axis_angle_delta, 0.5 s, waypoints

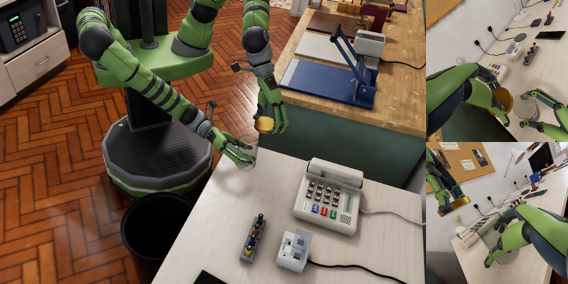R 754 125 799, 46 79 -41, 89 -40 24, 70, tips 15 1 147, 23 85 144, 5 85 144. L 763 159 926, 0 -1 -100, -98 -21 0, 69, tips 15 1 145, 23 -83 144, 6 -84 144. Camera 1476 -348 1621, -67 31 -68, 39 92 4

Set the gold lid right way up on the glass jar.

right position: 0.0 0.0 -0.3; rotation: -0.14 0.86 0.50 0.2; gripper: 5.4; thumb: -0.1 2.3 0.2; index: -0.1 -2.0 -0.3; middle: 0.0 -1.2 -0.3
left position: -0.7 -4.7 -3.7; rotation: 0.94 -0.28 0.19 0.1; gripper: 5.5; thumb: 0.0 -0.8 0.2; index: -0.1 0.6 0.0; middle: 0.0 0.4 0.0
